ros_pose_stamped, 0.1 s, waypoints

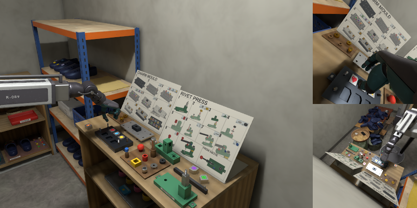R 677 31 107, 1 0 -100, 99 11 1, 36, tips 14 22 122, 24 73 123, 7 73 123, -8 29 69, -18 31 61. Base. Camera 249 -1068 704, 50 76 -40, 84 -55 1
pose: {position: {x: 0.6770, y: 0.0310, z: 0.1068}, orientation: {x: 0.668, y: 0.744, z: 0.004, w: 0.005}}
gripper: {position: 0.0358}
thumb: {thumb_x: 0.0142, thumb_y: 0.0224, thumb_z: 0.1219}
index: {index_x: 0.0237, index_y: 0.0733, index_z: 0.1231}
middle: {middle_x: 0.0065, middle_y: 0.0731, middle_z: 0.1231}
ring: {ring_x: -0.0083, ring_y: 0.0289, ring_z: 0.0692}
little: {little_x: -0.0176, little_y: 0.0313, little_z: 0.0609}
base: {forward: 0.0000, left: 0.0000, turn_left: 0.000}

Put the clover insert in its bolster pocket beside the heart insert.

pose: {position: {x: 0.6774, y: 0.0317, z: 0.1332}, orientation: {x: 0.667, y: 0.745, z: 0.004, w: 0.005}}
gripper: {position: 0.0354}
thumb: {thumb_x: 0.0143, thumb_y: 0.0221, thumb_z: 0.1219}
index: {index_x: 0.0237, index_y: 0.0735, index_z: 0.1231}
middle: {middle_x: 0.0065, middle_y: 0.0738, middle_z: 0.1230}
ring: {ring_x: -0.0081, ring_y: 0.0294, ring_z: 0.0734}
little: {little_x: -0.0175, little_y: 0.0323, little_z: 0.0681}
base: {forward: -0.0004, left: -0.0002, turn_left: 0.000}
